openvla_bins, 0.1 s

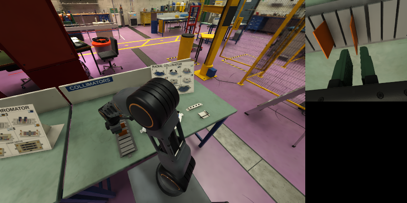R -215 177 632, 0 70 71, 43 64 -63, 16. Base. Camera 674, 0 -71 -71

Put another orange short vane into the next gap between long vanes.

127 131 132 127 128 128 44 128 128 128
